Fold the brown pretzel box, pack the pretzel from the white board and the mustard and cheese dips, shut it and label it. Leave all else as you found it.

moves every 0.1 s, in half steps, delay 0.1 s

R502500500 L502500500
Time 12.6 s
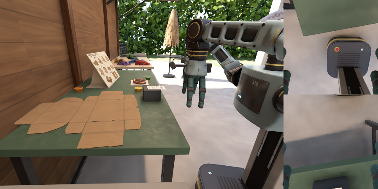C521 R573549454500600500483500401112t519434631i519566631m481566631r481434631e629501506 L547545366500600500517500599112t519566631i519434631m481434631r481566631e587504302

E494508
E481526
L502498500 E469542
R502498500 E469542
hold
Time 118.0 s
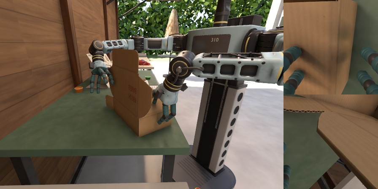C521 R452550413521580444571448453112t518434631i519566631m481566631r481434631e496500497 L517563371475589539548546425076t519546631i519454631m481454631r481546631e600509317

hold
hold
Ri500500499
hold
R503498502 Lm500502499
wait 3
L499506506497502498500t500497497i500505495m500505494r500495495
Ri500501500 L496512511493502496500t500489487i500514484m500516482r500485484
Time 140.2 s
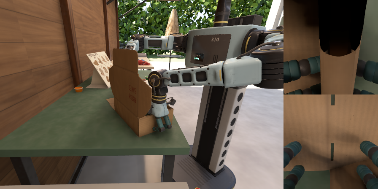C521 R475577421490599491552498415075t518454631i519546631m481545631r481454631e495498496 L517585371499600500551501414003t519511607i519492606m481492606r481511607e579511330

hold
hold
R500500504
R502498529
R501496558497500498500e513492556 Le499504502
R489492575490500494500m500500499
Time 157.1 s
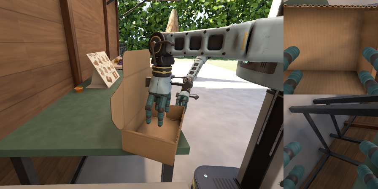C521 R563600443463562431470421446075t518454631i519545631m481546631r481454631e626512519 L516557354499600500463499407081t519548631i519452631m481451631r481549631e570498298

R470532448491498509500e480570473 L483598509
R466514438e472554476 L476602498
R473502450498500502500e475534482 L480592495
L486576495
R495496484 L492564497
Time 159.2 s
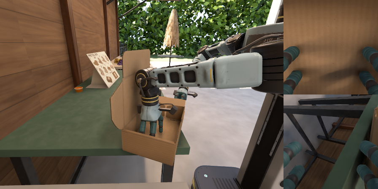C521 R556587433462555426476416451075t518454631i519545631m481546631r481454631e622515518 L512581356512599495462500407081t519549632i519451631m481451630r481549630e564509312

R479436483 Lm500500502
L502522496495500488500
R493484492500498500500 Lr500499502
hold
Lr500499502
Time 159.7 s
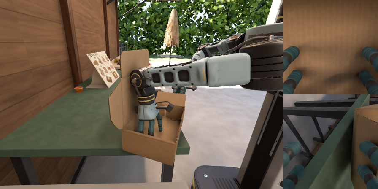C521 R553578431465554424478416450074t518454631i519545631m481546631r481454631e621511518 L511580356518598493462500407081t519549632i519451631m481451631r481549631e562509318

Ri500502499
Lr500498501
Ri500503499
R496500496i500503500
R494500496
hold
Ri500502500
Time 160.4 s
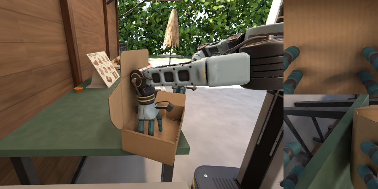C521 R553577431465554424478416450076t518454631i519546631m481546631r481454631e621511518 L511580356518598493462500407081t519549632i519451631m481451631r481549631e562509318

hold
hold
R483478487502496498500 L504524496495500492500
R470456476506494498500 L504524496495500488500
R460440467508494495500i500501500 L504522496493500486500m500500501
R455436463508496495500 L504522496493500486500m500499500
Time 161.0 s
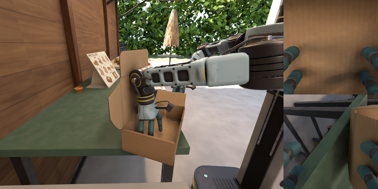C521 R550573429467555424479417449076t518454631i519546631m481546631r481454631e618510518 L511580356520598492462500407081t519549632i519451631m481451631r481549631e562509320

R453438457 Lm500499500
R453442451506498498500 Lm500500501
R454446443508500497500 Lm500500501
R457452435510500497500 L506524496498500494500
R461460428512500495500 Lr500498500
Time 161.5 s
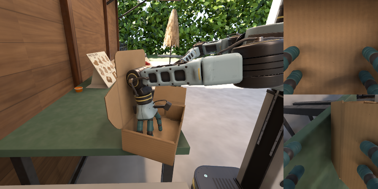C521 R543563422470559425478419445075t518454631i519546631m481546631r481454631e609507515 L511580356523597490462500407081t519549632i519451631m481451631r481549631e562510322

R463468422514500495500
R465474420516500493500
R464480416518500493500
R464492416520502493500 Lr500498501
R466506418522502493500
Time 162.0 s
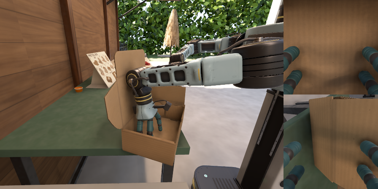C521 R536557407473567431475426438076t518454631i519546631m481545631r481454631e593504506 L511580356523597491462500407081t519549632i519451631m481451631r481549631e562510322

R469526424525502490500 Lm500501501
R471542432531500488500
R476548443539500485500m500501500
R483548457545500483500i500500501 Lr500498502
R490534473535500486500i500499500m500502500
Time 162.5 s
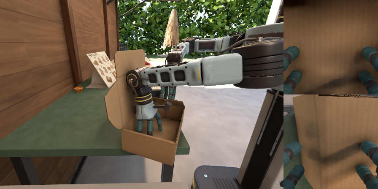C521 R530561393478580445470440426076t518454631i519547631m481545631r481454631e578502489 L511580356523597491462500407081t519549632i519451631m481451631r481549631e562510322

R495520484
Rm500502501
R498504496506500500500i500499500
hold
R498502498502500500500
